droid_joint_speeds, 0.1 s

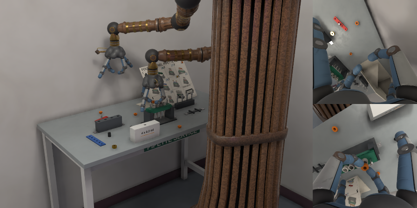R joints -27 41 -64 70 36 -91 40, 406 340 130, 0 -1 -100, 71 70 -1, 16, tips 0 -18 162, 119 0 176, 0 18 162, -119 0 176. L joints -18 67 93 84 -67 -85 152, 682 518 249, 0 0 -100, 77 64 0, 32, tips 0 25 163, 144 0 159, 0 -26 163, -146 0 158. Torso joints 589. Base. Camera -1631 800 909, 91 -21 -35, -23 -97 -1

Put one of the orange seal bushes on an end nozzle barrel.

[0.00, 0.00, 0.00, 0.00, 0.00, 0.00, 0.00, 0.99, 0.000, 0.000, 0.000, 0.000, 0.000, 0.000, 0.000, 0.000, 0.000, 0.000, 0.000, 0.000, 0.00, 0.00, 0.00, 0.00, 0.00, 0.00, 0.00, 0.84, 0.000, 0.000, 0.000, 0.000, 0.000, 0.000, 0.000, 0.000, 0.000, 0.000, 0.000, 0.000, 0.000, 0.000, 0.000, 0.00]
